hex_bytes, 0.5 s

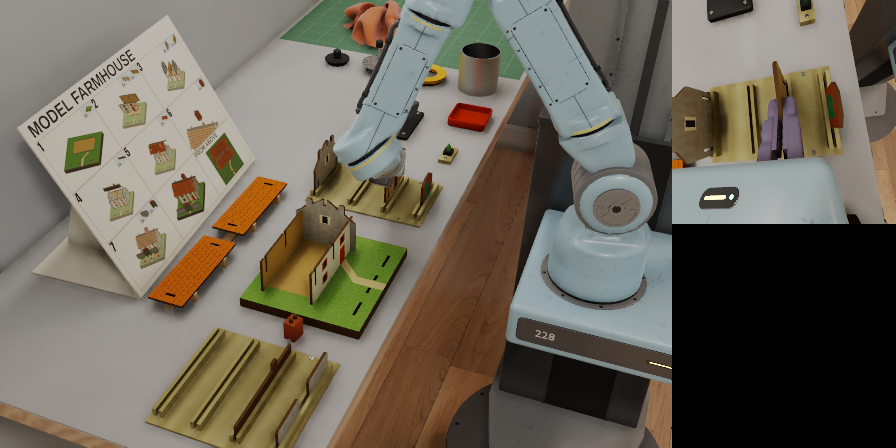R 101 769 1240, 29 62 73, 93 0 -36, 3. Base. Camera 838, 0 58 81, 100 0 0

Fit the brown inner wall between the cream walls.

81D760503B1480C5A9FFF800800800
